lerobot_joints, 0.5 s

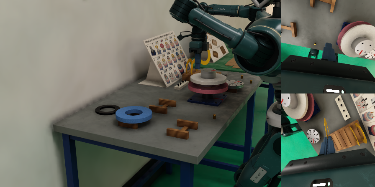R joints 113 60 -111 70 -59 100 -61, 475 -404 234, -16 32 -94, 92 -29 -25, 0. L joints 122 18 -108 112 -64 74 85, 353 22 214, 0 0 -100, 0 -100 0, 0. Torso joints 420. Base. Camera -205 1557 620, 47 -83 -31, -88 -48 -3
{"right_j1.pos": 113.5, "right_j2.pos": 60.4, "right_j3.pos": -111.2, "right_j4.pos": 69.7, "right_j5.pos": -59.3, "right_j6.pos": 99.9, "right_j7.pos": -60.8, "right_grip.pos": 0, "left_j1.pos": 121.7, "left_j2.pos": 18.3, "left_j3.pos": -107.9, "left_j4.pos": 111.7, "left_j5.pos": -63.8, "left_j6.pos": 73.9, "left_j7.pos": 84.9, "left_grip.pos": 0, "t1.pos": 420.4, "forward.pos": 0.0, "left.pos": 0.0, "turn_left.pos": 0.0}

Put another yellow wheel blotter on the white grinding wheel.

{"right_j1.pos": 111.4, "right_j2.pos": 74.2, "right_j3.pos": -109.3, "right_j4.pos": 90.0, "right_j5.pos": -32.9, "right_j6.pos": 88.4, "right_j7.pos": -24.6, "right_grip.pos": 0, "left_j1.pos": 121.7, "left_j2.pos": 18.3, "left_j3.pos": -107.9, "left_j4.pos": 111.7, "left_j5.pos": -63.8, "left_j6.pos": 74.0, "left_j7.pos": 84.9, "left_grip.pos": 0, "t1.pos": 420.0, "forward.pos": 0.0, "left.pos": 0.0, "turn_left.pos": 0.0}
